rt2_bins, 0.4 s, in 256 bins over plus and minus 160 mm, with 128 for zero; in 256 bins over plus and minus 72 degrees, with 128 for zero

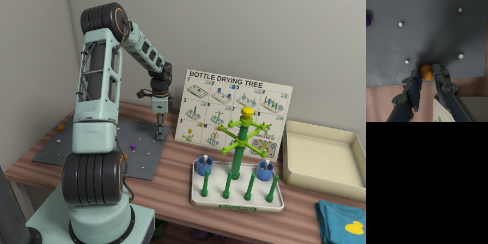R 566 42 40, 0 -1 -100, 97 26 -1, 21. Base. Camera -325 -262 747, 80 19 -57, 27 -96 5

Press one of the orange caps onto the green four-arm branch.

0 113 122 152 128 128 122 255 128 128 128
